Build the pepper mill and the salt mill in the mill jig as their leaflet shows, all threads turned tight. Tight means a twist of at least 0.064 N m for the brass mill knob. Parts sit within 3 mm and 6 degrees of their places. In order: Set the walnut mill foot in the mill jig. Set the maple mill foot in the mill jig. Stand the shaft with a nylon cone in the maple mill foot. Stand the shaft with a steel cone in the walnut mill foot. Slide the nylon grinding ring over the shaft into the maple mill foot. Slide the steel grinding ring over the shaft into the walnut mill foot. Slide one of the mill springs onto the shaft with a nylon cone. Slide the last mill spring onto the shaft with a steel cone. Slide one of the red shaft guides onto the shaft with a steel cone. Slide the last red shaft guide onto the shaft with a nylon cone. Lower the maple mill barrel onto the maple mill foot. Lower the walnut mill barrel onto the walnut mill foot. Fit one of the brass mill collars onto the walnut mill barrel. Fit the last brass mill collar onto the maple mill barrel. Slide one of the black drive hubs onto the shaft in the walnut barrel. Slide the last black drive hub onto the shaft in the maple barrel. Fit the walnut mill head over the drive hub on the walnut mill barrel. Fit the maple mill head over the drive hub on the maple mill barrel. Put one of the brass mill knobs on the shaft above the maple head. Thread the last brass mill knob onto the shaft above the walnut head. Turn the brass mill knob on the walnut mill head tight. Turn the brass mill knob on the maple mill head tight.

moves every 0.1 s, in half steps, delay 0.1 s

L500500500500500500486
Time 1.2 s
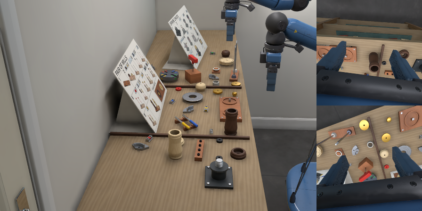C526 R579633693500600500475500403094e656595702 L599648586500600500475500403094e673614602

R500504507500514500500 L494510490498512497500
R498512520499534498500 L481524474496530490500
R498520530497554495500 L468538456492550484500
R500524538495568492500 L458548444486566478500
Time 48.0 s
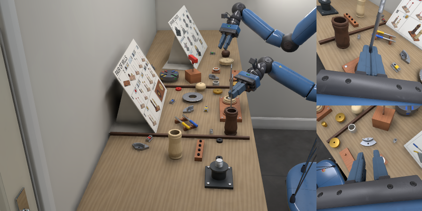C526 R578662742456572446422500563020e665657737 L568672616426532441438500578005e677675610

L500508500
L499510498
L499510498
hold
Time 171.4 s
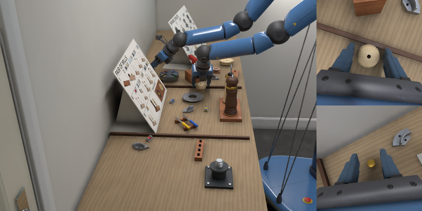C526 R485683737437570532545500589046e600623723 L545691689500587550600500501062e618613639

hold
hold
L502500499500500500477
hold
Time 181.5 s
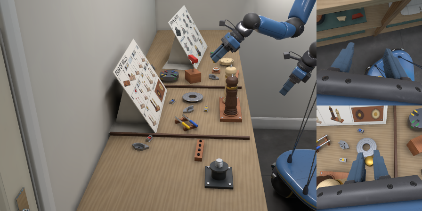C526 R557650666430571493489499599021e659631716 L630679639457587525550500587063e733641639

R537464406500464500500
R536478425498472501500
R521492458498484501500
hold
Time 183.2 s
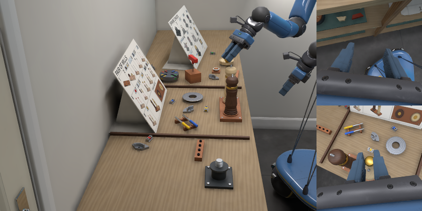C526 R567642644435571472461500592021e660629710 L630679639457587525550500587063e733641639

R510512501
R501516502
R498514501
R500514500
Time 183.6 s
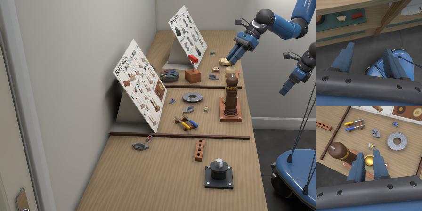C526 R570644643435570472461500592021e663631712 L630679639457587525550500587063e733641639

hold
R500514500502500496500
R498514501
R498512501
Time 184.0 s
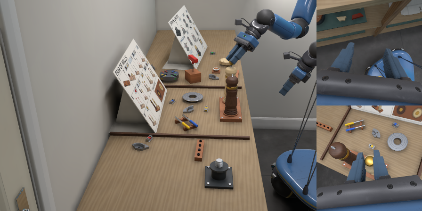C526 R570644643434570472461500592021e663631712 L630679639457587525550500587063e733641639

R498498501
R494484499
R483482492
R478490488
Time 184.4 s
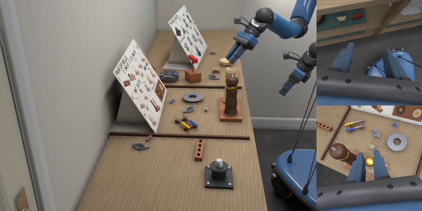C526 R569642643435571472461500592021e662630711 L630679639457587525550500587063e733641639

R485496491
hold
R500498500
hold
R503500501
R513504506
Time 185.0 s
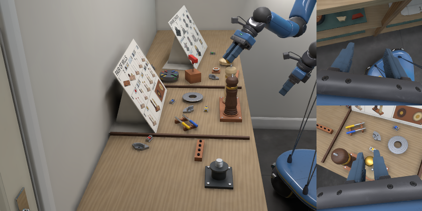C526 R567642641435571472461500592021e659628709 L630679639457587525550500587063e733641639

R524508511
R518510510
R508512505
R501514502
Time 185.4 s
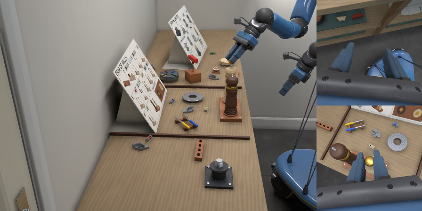C526 R570643643435571472461500592021e662630711 L630679639457587525550500587063e733641639

R500514500
R500508500
hold
hold
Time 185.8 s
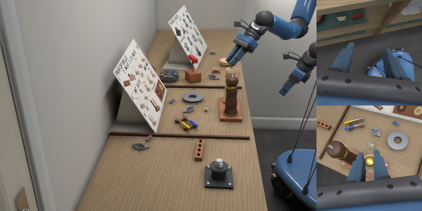C526 R570646643435571473461500592021e663631712 L630679639457587525550500587063e733641639

R500500500500500500515
hold
hold
hold
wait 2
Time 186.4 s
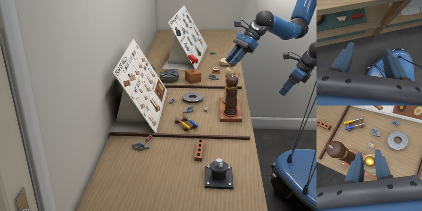C526 R570646643435571473461500592033e663631712 L630679639457587525550500587063e733641639

R507490503
R516472507
R530466517500502500500
R545472531500504500500
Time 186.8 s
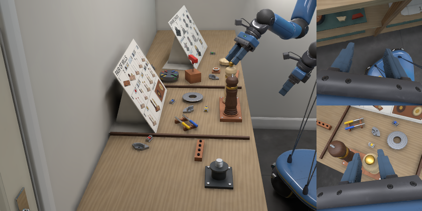C526 R572644644435571472461500592036e663631712 L630679639457587525550500587063e733641639

R558490551500506500500
R569510572500508500500
R578522586500510500500
R580524589500510500500
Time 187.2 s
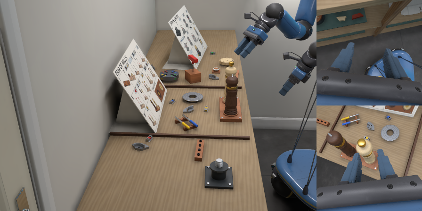C526 R584641655434571475465500594036e672636720 L630679639457587525550500587063e733641639

R580524589500510500500 L486502511498500497483
R580526589500512500500 L459506528493500488500
R580528589500512500500 L429510545490500480500
R578528590502510499500 L411512558487500475500
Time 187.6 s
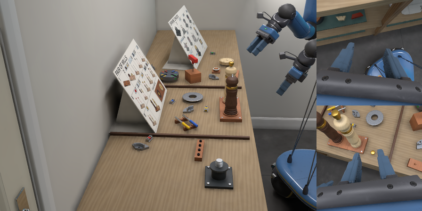C526 R602646674432571480472501596036e690642737 L626680642460589523550500587063e727641638

R568526582502510499500 L404512565485500472500
R558522570500510500500 L402510566483500473500
R541514547 L408510560484500475500
R520506521 L415510556487500475500
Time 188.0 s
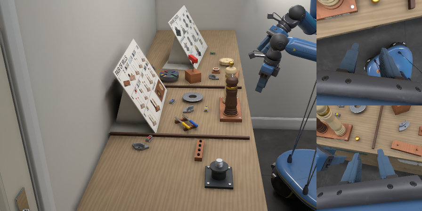C526 R617651692431571486480500598036e707640756 L605683655479597512550500587046e696638640

L419508548488500477500
L427508534488500481500
L438506522491500486500
L464502511495500492500
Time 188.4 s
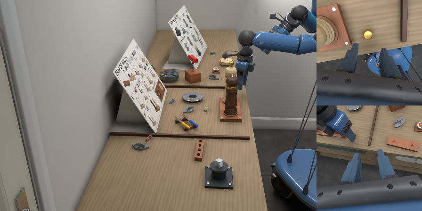C526 R619652695431571486480500598036e709639759 L587685666497600502549500587046e667624648

hold
hold
hold
hold
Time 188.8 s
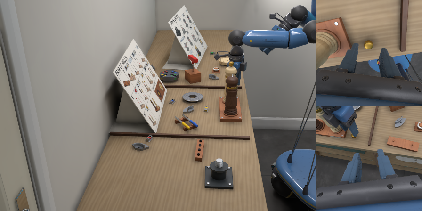C526 R619652695431571486480500598036e709639759 L583685668501600500549500587046e660618650

L500502500
hold
R497502499 L501502502
hold
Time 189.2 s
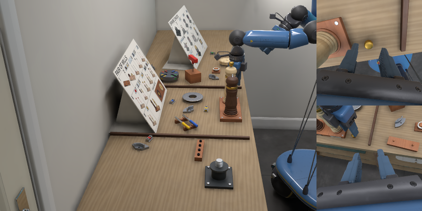C526 R619652694431571486480500598036e709639759 L583685667501600500549500587046e660618650

L500500500
R502498499
hold
L500510500501500502488
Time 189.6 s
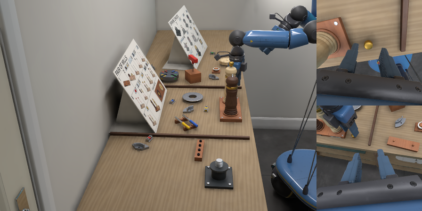C526 R619652694431571486480500598036e709639759 L583686668501600500549500587046e660618650

L501532497
L501544494
L499540498
L500526500
